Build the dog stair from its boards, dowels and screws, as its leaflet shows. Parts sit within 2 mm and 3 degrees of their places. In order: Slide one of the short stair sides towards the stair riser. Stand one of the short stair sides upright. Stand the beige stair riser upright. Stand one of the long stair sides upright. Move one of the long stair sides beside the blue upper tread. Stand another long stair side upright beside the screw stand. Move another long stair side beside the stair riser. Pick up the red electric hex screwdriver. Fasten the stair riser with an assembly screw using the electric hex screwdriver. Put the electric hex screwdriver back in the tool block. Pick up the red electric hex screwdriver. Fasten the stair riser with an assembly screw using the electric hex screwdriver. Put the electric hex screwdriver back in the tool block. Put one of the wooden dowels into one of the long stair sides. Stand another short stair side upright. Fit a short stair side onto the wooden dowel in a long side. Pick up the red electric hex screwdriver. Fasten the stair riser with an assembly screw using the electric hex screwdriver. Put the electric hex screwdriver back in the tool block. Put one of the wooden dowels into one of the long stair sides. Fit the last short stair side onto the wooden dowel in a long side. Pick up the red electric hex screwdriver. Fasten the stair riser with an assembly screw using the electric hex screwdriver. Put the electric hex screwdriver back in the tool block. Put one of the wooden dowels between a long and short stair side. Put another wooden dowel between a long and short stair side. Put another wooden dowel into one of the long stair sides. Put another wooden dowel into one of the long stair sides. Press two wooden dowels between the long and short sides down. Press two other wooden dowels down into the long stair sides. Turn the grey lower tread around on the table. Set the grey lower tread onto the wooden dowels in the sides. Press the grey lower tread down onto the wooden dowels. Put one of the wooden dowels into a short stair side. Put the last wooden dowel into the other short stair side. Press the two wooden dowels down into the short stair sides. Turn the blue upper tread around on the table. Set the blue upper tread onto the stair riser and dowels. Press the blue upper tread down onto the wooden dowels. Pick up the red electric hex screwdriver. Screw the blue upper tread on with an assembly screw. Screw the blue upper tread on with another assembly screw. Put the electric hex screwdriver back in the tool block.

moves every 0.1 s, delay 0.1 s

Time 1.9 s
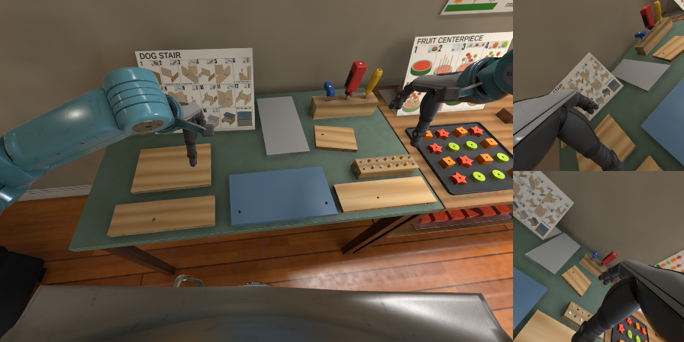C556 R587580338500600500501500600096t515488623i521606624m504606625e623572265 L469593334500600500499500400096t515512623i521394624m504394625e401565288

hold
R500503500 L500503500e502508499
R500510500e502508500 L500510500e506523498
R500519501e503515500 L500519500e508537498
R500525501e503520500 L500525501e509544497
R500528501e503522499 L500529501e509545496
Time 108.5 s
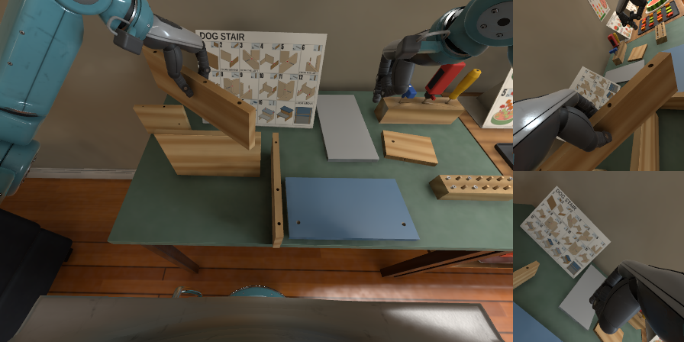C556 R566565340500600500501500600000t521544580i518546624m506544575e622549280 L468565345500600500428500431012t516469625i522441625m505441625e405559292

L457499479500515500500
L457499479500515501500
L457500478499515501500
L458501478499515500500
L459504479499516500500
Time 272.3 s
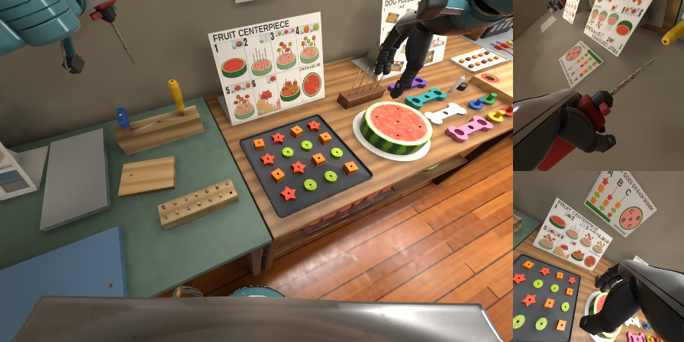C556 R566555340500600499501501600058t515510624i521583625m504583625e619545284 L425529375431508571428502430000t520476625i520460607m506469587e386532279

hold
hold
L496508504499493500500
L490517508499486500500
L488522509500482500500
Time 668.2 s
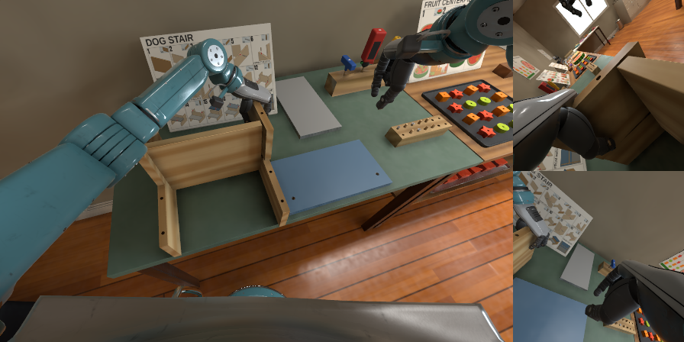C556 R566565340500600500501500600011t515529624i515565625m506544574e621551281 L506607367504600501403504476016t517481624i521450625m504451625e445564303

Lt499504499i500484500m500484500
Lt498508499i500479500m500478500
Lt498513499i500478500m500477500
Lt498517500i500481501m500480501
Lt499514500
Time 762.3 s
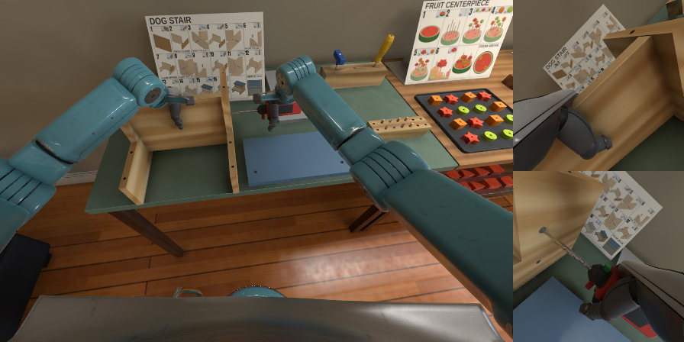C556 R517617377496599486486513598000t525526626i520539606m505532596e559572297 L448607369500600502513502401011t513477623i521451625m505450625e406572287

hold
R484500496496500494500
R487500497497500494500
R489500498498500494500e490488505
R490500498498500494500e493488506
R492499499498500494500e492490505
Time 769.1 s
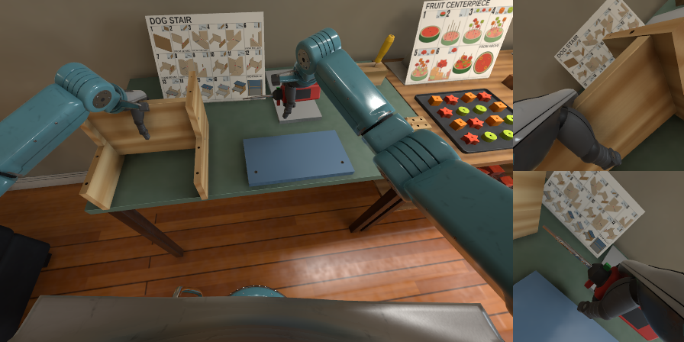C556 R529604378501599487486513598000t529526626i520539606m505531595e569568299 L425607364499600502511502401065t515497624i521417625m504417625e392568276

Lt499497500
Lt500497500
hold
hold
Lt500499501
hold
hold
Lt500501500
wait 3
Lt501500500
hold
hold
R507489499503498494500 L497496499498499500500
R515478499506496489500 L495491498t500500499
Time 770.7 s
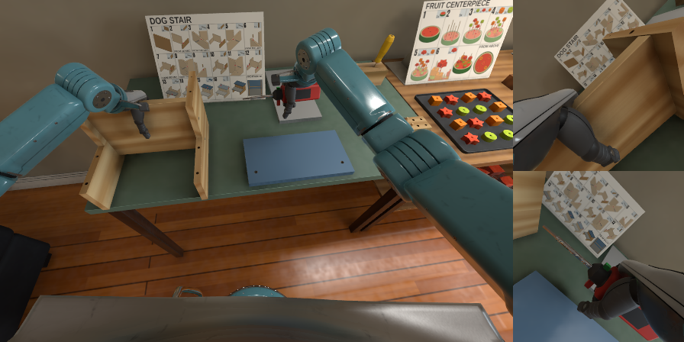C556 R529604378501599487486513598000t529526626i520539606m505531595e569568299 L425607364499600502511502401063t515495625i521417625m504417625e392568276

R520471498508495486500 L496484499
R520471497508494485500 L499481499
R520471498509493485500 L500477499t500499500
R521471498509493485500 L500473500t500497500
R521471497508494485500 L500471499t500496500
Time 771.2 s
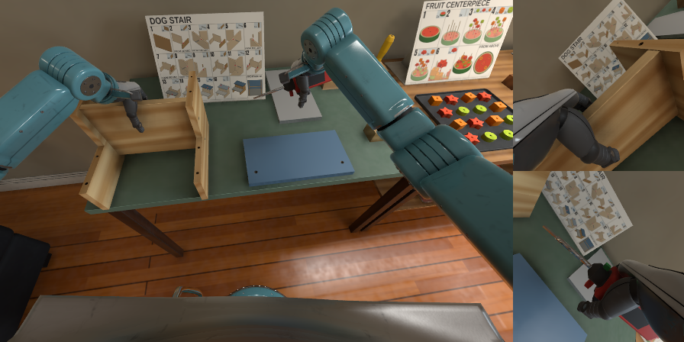C556 R539591377525597502479503598000t529526626i520539606m505531595e577566300 L424599364499600500511501401063t515495624i521417625m504417625e391565277

R521471497508494485500 L501471499t500496500
R520471498509494485500 L502471498
R520471498509494485500 L503471497
R521471497508494485500 L505472494499501500500
R521471497508494485500 L508474491499502500500
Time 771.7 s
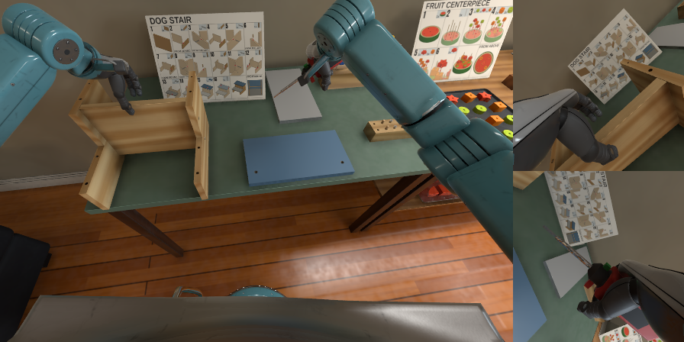C556 R552575377550583523466494594000t529526626i520539606m505531595e588561299 L425583363499600500511500401059t516491624i521417625m504417625e391559280

R522472497508494485500 L511477487
R521473497508493485500 L514479485500502500500
R522472498509493485500 L515481483500503500500
R522472498509494485500e523488492 L516481483499503500500
R522472498509494485500e524487491 L516482483499502500500
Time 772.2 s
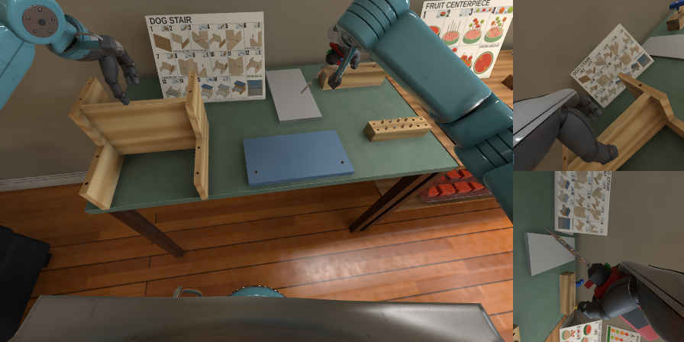C556 R563561376565565540454491588000t529526626i520539606m505531595e597557297 L431572356499600500508500400059t516491624i521417625m504417625e391556281

R522473497508494486500 L516483483499502500500
R522474497508494486500 L515484483499503500500
R522472498508494486500 L514485485
R522472498508494485500 L514486486499502499500
R523473498509494485500 L513487487500502499500e501491504
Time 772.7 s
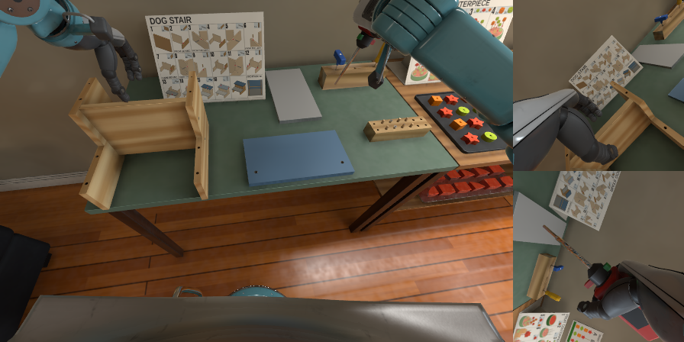C556 R574546376573538556442491581000t529526626i520539606m505531595e609552291 L438564348499600499504499400059t516491624i521417625m504417625e392554284

R523474498509494486500 L511489488500502500500e500490503
R522474498508494487500 L508490490e500490503
R520476498507494488500 L508491491499502500500e500491503
R516481499506495490500 L507493492e498491501
R509489499503497494500 L504496495e500494501
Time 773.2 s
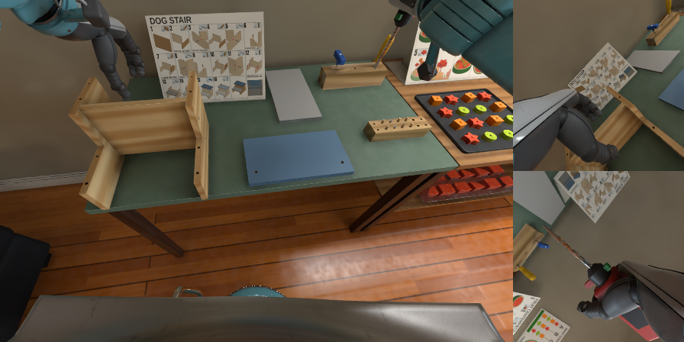C556 R586532376573510568432496573000t529526626i520539606m505531595e620547282 L444558342499600499501499400059t516491624i521417625m504417625e393549285

L501498498
R500500500500500500500
hold
hold
B503499501
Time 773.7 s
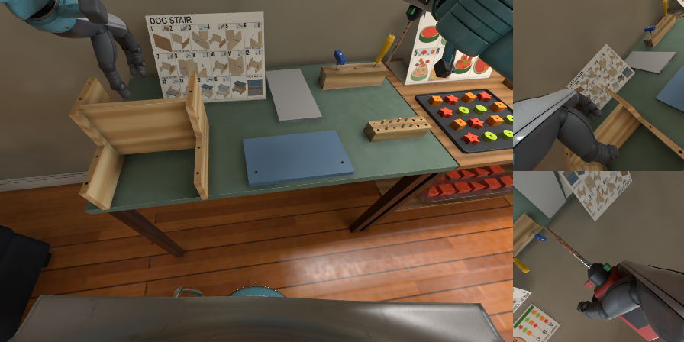C556 R588529376571503570430497571000t529526626i520539606m505531595e623547280 L445557341499600498500498400059t516491624i521417625m504417625e393548286

B511497504
B523494507
R501501503 B535491511
B545488514
B552486517
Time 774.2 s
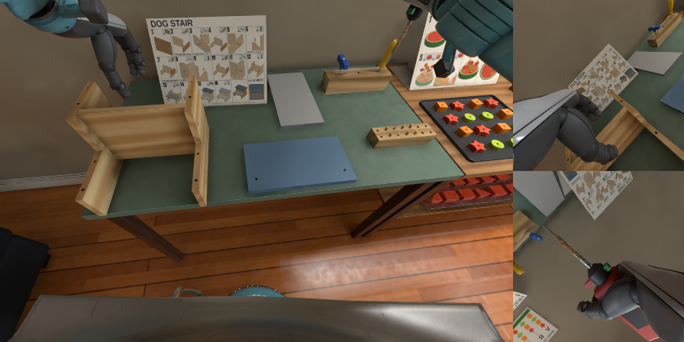C556 R588529376571503570430497571000t529526626i520539606m505531595e623547280 L445557341500600499500499400059t516491624i521417625m504417625e393548286

B558485519
B561485520
B562484520
B560484519
B556485518
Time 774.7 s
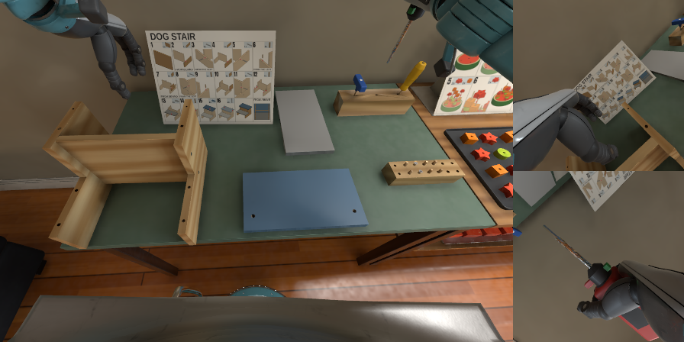C556 R588529376571504570430497571000t529526626i520539606m505531595e623547284 L445557341500600498500498400059t516491624i521417625m504417625e393548288

B549487516
B541490513
B531492510
B519495506
hold
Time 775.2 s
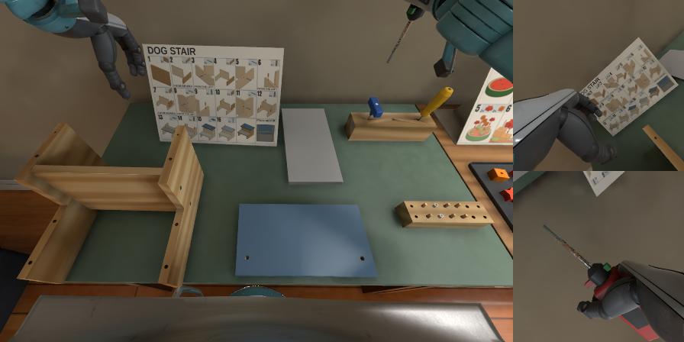C556 R588529376571504570430497571000t529526626i520539606m505531595e622547279 L445557341500600498500498400059t516491624i521417625m504417625e393548285

hold
hold
hold
hold
hold
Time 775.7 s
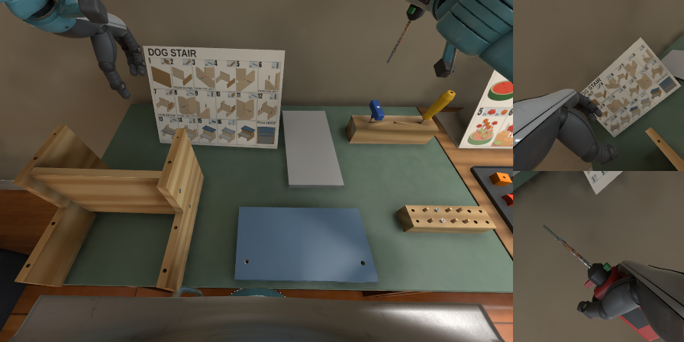C556 R588529376571503570430497571000t529526626i520539606m505531595e623547280 L445557341500600499500499400059t516491624i521417625m504417625e393548286

hold
R510506503499502500500
R522513508499504501500
R533520511499506501500
R538522512499507501500
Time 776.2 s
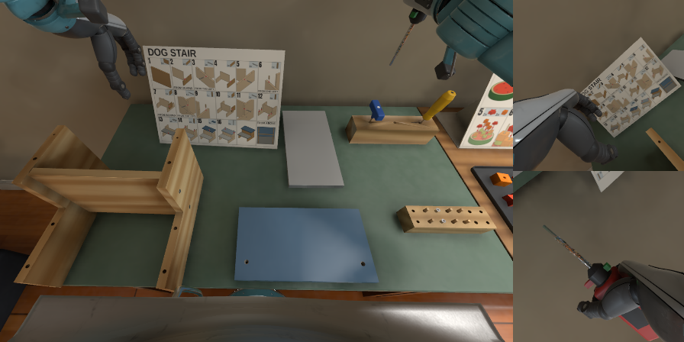C556 R593532377573504568432497573000t529526626i520539606m505531595e623548279 L445557341500600498500498400059t516491624i521417625m504417625e393548286

R541524514499508500500
R543525515499508500500
R543527515499508500500
R544527514499508501500
R542527514499508501500e497505502
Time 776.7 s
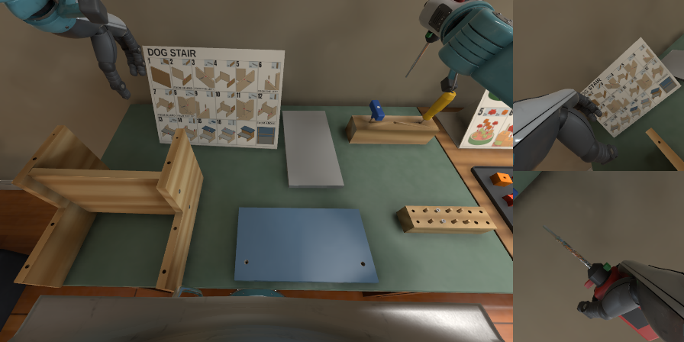C556 R617546385583505556444499583000t529526626i520539606m505531595e624553276 L445557341500600498500498400059t516491624i521417625m504417625e393548286

R540529514499508501500e495506504
R532537511499506500500e493511504
R522545508499504500500e492517503
R511548504e491519502
R503549501e491520501
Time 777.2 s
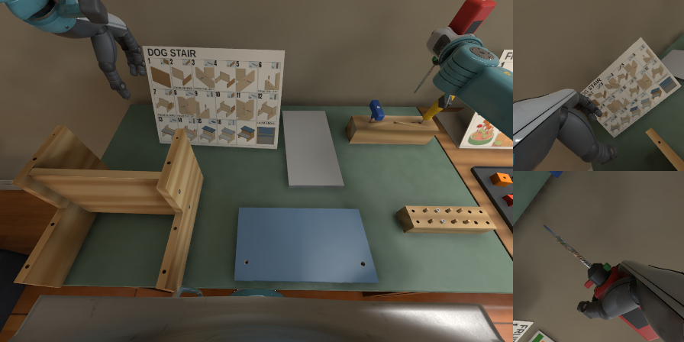C556 R633563390588505546454499589000t529526626i520539606m505531595e621557277 L445557341499600499500499400059t516491624i521417625m504417625e393548286

R500543499500500501500e491518500
R499537499e491516501
R499528500e492512502
R499522500e494508502
R500511500
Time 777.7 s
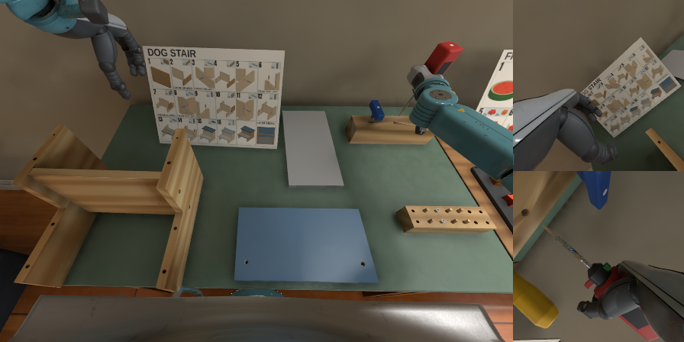C556 R634584391589506546454499589000t529526626i520539606m505531595e617566277 L445557341499600498500498400059t516491624i521417625m504417625e393548286

hold
hold
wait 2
R500499499
R500498498
hold
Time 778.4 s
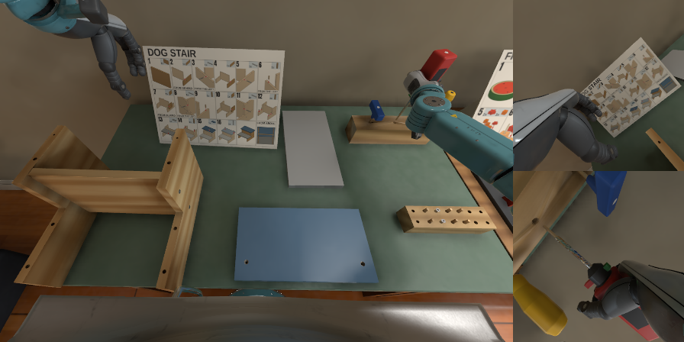C556 R634587390589506546454499589000t529526626i520539606m505531595e616567277 L445557341499600498500498400059t516491624i521417625m504417625e393548286

hold
hold
R499503501
R499506501
R500507501
R501506500
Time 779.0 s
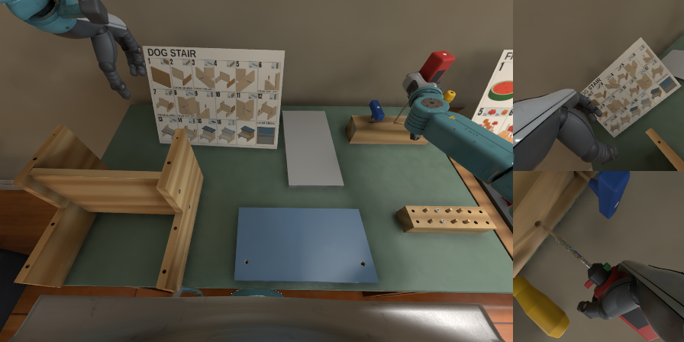C556 R634589390589506546454499589000t529526626i520539606m505531595e616568278 L445557341499600498500498400059t516491624i521417625m504417625e393548286

hold
hold
hold
R500501500
R500503500
R500505500
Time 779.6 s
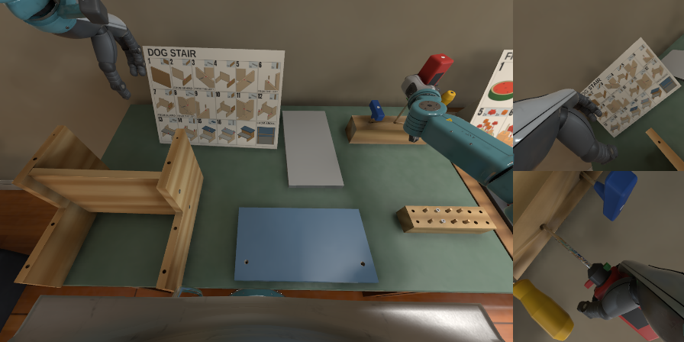C556 R634591391589506546454499589000t529526626i520539606m505531595e615569278 L445557341499600498500498400059t516491624i521417625m504417625e393548286

R500505500
R499505500
R499505500
R500505500
R500506500
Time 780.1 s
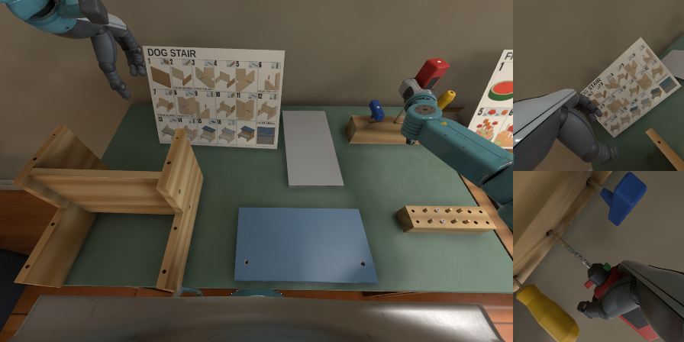C556 R634594391589505546454499589000t529526626i520539606m505531595e614570278 L445557341499600498500498400059t516491624i521417625m504417625e393548286

R500506499
R500506499
R500505500
R499505500
R499505500
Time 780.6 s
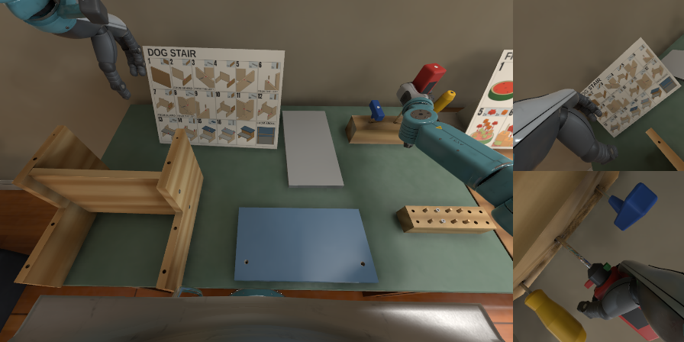C556 R634597390589506546454499589000t529526626i520539606m505531595e612572278 L445557341499600498500498400059t516491624i521417625m504417625e393548286

R500505500
hold
hold
hold
R500505500500501501500
R500511500
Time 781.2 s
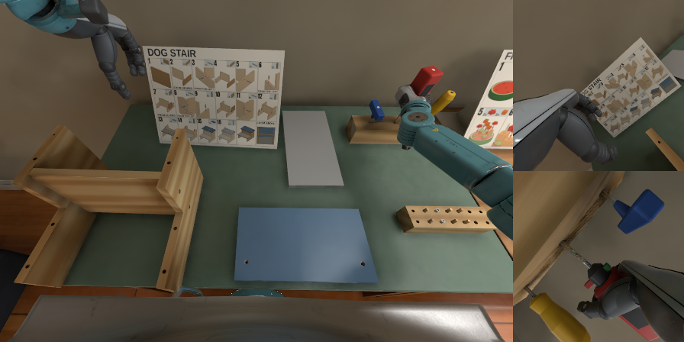C556 R634598391589505546454499589000t529526626i520539606m505531595e612572278 L445557341499600498500498400059t516491624i521417625m504417625e393548286

R499515500
R499515500
R499514500
R499511500
hold
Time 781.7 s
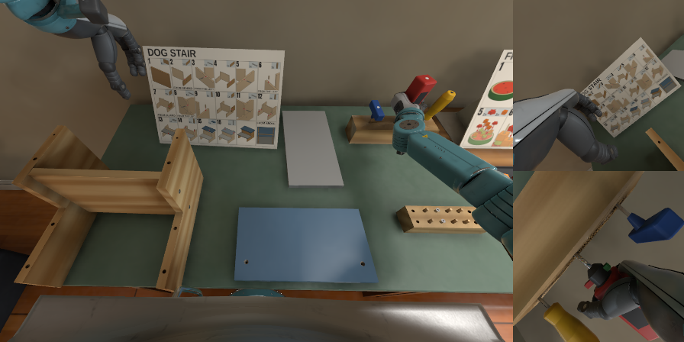C556 R634605391589506545455499589000t529526626i520539606m505531595e608575280 L445557341499600498500498400059t516491624i521417625m504417625e393548286

R499502500
hold
hold
Rt498508499i500497498m500499499
Rt501500500i500499500m500499500
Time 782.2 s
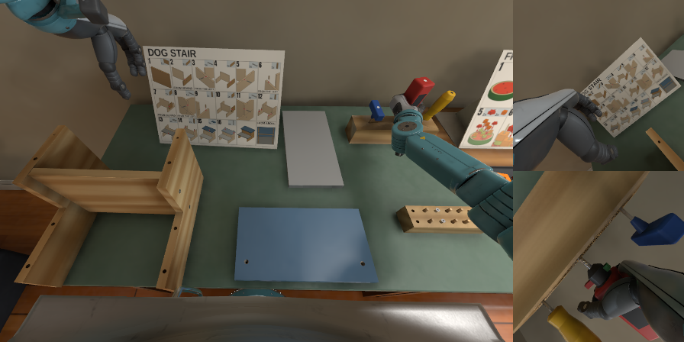C556 R634606391589506545455499589000t528526626i520539606m505531595e607575280 L445557341500600499500499400059t516491624i521417625m504417625e393548286

R500502500500500499500t501499500i500501500m500501500
Rt502499500i500501500m500501500
Ri500501500m500502501
Rt501500500i500502502m500504503
Rt494496499i502520513m500520515
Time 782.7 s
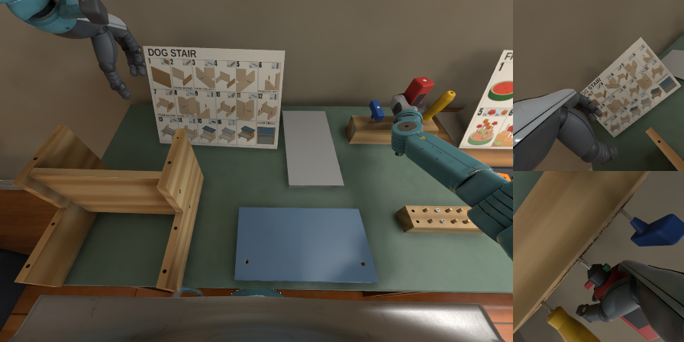C556 R634606391589506546454499589003t527521626i521543608m505533597e607575280 L445557341500600499500499400059t516491624i521417625m504417625e393548286

R500502499t490489498i501536515m499545525
R497501498t489487498i500544512
R495499497t491488498i499543503m499528511
R496495497t494495499i499516501m500511504
R498492498t499501500i500495500m500505502
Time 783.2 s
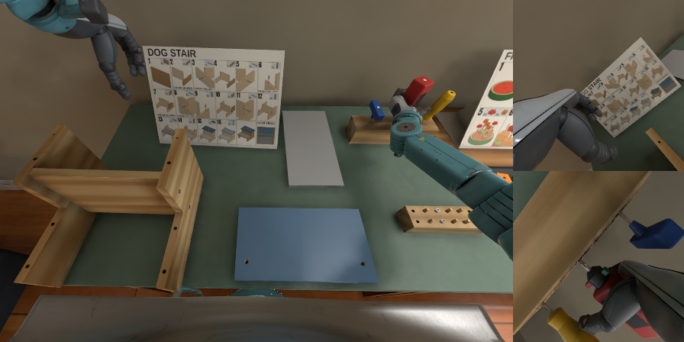C556 R633607390589506546454499589062t516508624i521592625m504578623e608576279 L445557341500600498500498400059t516491624i521417625m504417625e393548286

R500491499t501504501i500485501
R500491500i500489500
Ri500495500m500501500
hold
hold
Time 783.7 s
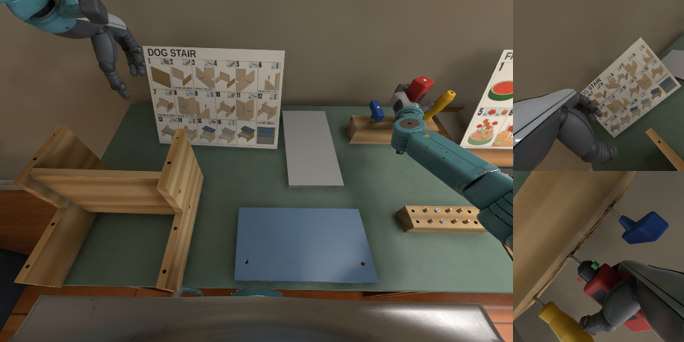C556 R632603390589506545455499589058t515510625i521584625m504583625e610575278 L445557341500600498500498400059t516491624i521417625m504417625e393548286

hold
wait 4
R500488500
R500474500
R501461500e517483497
R500457501e517480498
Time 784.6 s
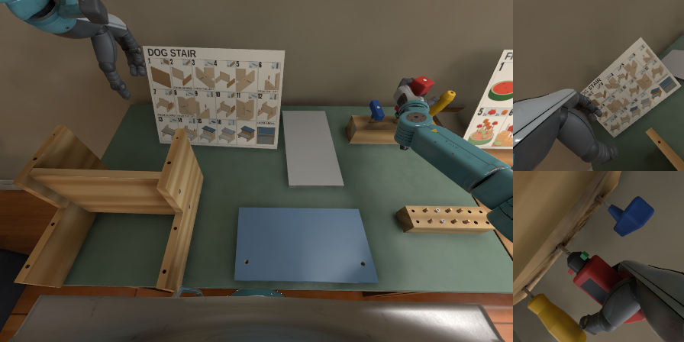C556 R632596390589506545455499589058t515510625i521583625m504583625e612573278 L445557341500600498500498400059t516491624i521417625m504417625e393548286

R500458501e514481498
R500461500
R500468500
R500475500
R500486500
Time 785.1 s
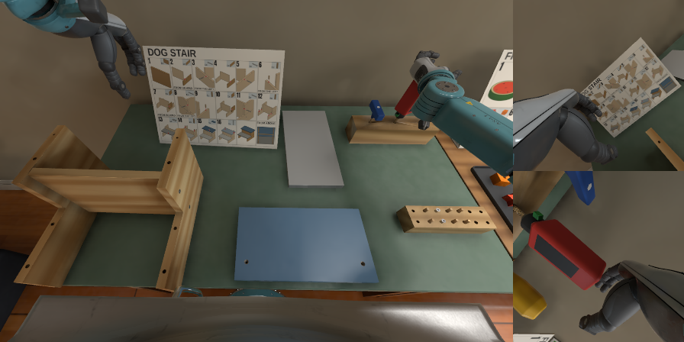C556 R632576390589506545454499589058t515510625i521583625m504583625e619564277 L445557341500600499500499400059t516491624i521417625m504417625e393548286

hold
hold
R500500500
hold
B496500500
B486498500
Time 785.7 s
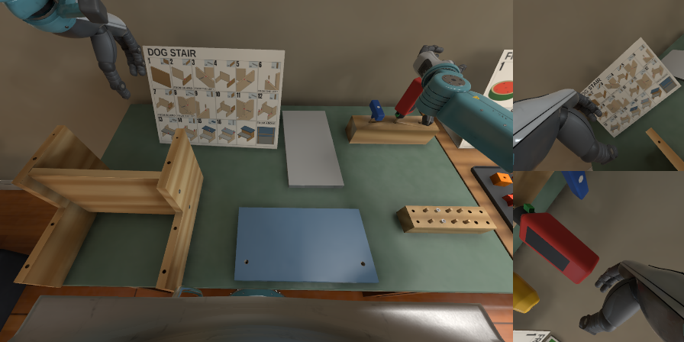C556 R633574390589506545455499589058t515510625i521583625m504583625e619563277 L445557341500600498500498400059t516491624i521417625m504417625e393548286

B471496500
B458494500
B448492500
B443491501
B442492501
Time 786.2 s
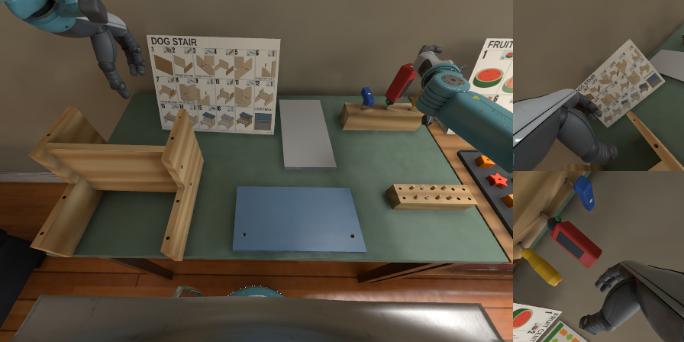C556 R633574390589505545455499589058t515510625i521583625m504583625e619563280 L445557341500600498500498400059t516491624i521417625m504417625e392548289

B446493500
B455494500
B467495500
B481497500
hold
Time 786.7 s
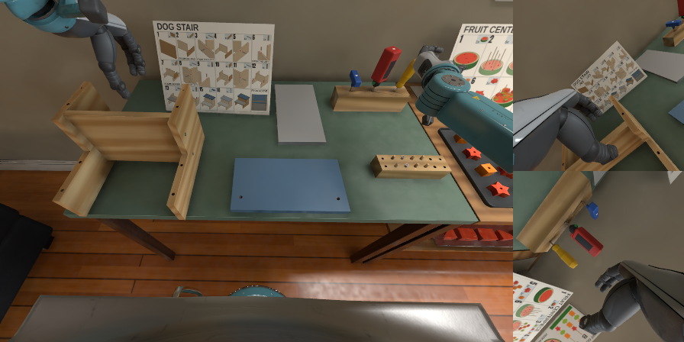C556 R632573390589505545455499589058t515510625i521583625m504583625e619563279 L445557341499600499500499400059t516491624i521417625m504417625e392548287

hold
hold
hold
hold
hold
